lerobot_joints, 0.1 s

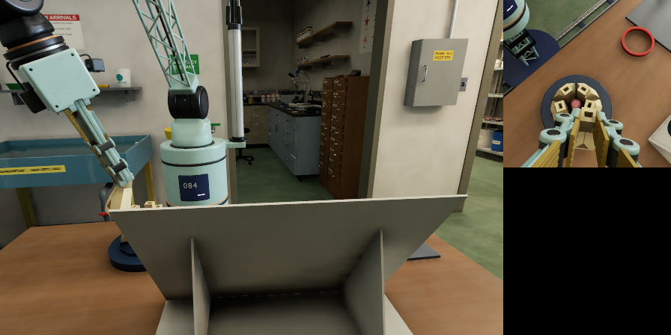R joints 16 33 103 14 63 -149, 675 -105 224, -24 29 -93, 81 59 -3, 19. Torso joints 155. Camera 1265 103 399, -95 12 -29, 13 99 -2
{"j1.pos": 15.5, "j2.pos": 33.2, "j3.pos": 102.6, "j4.pos": 13.9, "j5.pos": 63.2, "j6.pos": -149.5, "grip.pos": 11, "t1.pos": 155.1}

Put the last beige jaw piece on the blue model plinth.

{"j1.pos": 18.2, "j2.pos": 39.0, "j3.pos": 99.1, "j4.pos": 14.7, "j5.pos": 68.2, "j6.pos": -159.4, "grip.pos": 5, "t1.pos": 154.9}
